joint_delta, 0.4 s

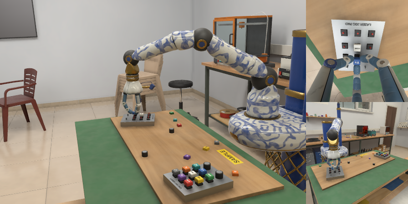R joints 7 52 -28 63 22 70 -77, 611 -219 70, 0 -1 -100, 73 69 -1, 18, tips 0 -17 147, 15 9 146, -14 8 146. Torso joints 494. Base. Camera 892 1092 462, -27 -93 -25, -96 28 -4

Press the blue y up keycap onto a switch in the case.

R503510504498499496498485t500503499i495496497m503499499 B500500500
